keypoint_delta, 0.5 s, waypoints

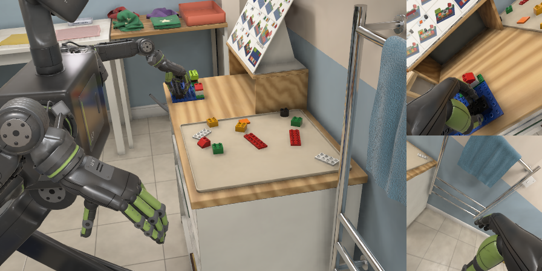R -154 437 533, 0 100 0, 100 0 0, 96, tips 15 -12 123, 21 106 124, 4 106 125, -13 107 122, -28 104 102. L -141 652 1619, 4 100 0, -99 4 -16, 25, tips 15 -27 124, 23 -67 125, 6 -67 123, -10 -43 55, -22 -41 51. Base. Camera 679, -3 47 88, 100 6 0

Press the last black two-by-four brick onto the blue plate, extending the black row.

R501499504500499499500500499 L500500502511499501482501496t505458481i498522492m499518493r500500500l501501501 B500500500
